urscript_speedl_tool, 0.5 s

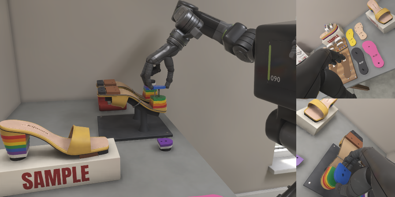R 36 177 811, 0 100 0, -97 0 -25, 40, tips 17 18 124, 24 74 125, 6 73 125, -10 43 56, -22 42 51. L 272 28 381, 0 100 0, 94 0 33, 96, tips 15 12 123, 21 -106 124, 4 -106 125, -13 -107 122, -28 -104 102. Base. Camera 343, 0 27 96, 100 -1 0

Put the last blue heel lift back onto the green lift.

speedl(in_tool([-0.001, -0.001, 0.009, 0.00, 0.00, 0.00]), a=5) # right
rq_move(188) # right
set_thumb([-0.005, -0.001, 0.000]) # right
set_index([0.000, 0.000, 0.000]) # right
set_middle([0.000, 0.000, 0.000]) # right
set_ring([0.000, 0.000, 0.000]) # right
set_little([0.000, 0.000, 0.000]) # right
speedl(in_tool([0.000, 0.000, 0.000, 0.00, 0.00, 0.00]), a=5) # left
rq_move(0) # left
set_thumb([0.000, 0.000, 0.000]) # left
set_index([0.000, 0.000, 0.000]) # left
set_middle([0.000, 0.000, 0.000]) # left
set_ring([0.000, 0.000, 0.000]) # left
set_little([0.000, 0.000, 0.000]) # left
set_base([0.000, 0.000, 0.000])
